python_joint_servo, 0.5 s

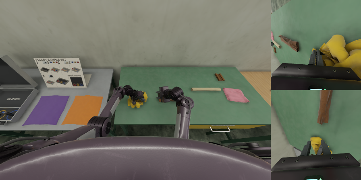R joints -3 -9 19 105 -55 -70 -65, 500 -184 1010, 46 26 -85, -86 -10 -50, 35. L joints 26 -10 -3 44 -56 -51 57, 508 -77 905, -1 -63 -78, 0 78 -63, 2. Torso joints 943. Base. Head 0 56. Camera 127 -1 1642, 56 0 -83, 0 -100 0
right.servo_j([-0.052, -0.165, 0.327, 1.838, -0.956, -1.221, -1.127])
right.gripper.move(0.035)
left.servo_j([0.448, -0.176, -0.059, 0.772, -0.969, -0.892, 0.991])
left.gripper.move(0.002)
torso.move(0.943)
base.move(0.000, 0.000, 0.000)
head.move(-0.002, 0.978)

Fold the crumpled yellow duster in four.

right.servo_j([-0.053, -0.163, 0.324, 1.838, -0.954, -1.220, -1.127])
left.servo_j([0.482, -0.182, -0.148, 0.893, -1.089, -1.055, 1.186])
left.gripper.move(0.001)
